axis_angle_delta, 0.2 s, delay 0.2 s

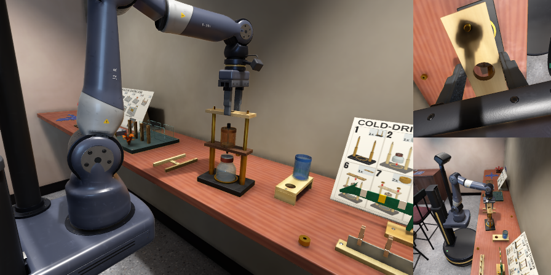R 436 -125 256, 0 0 -100, -99 -10 0, 50. Base. Camera -145 -534 360, 72 64 -27, 67 -74 4

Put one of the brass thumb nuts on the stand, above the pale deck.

position: 0.0 -0.1 0.0; gripper: 6.2
base: 0.0 0.0 0.0
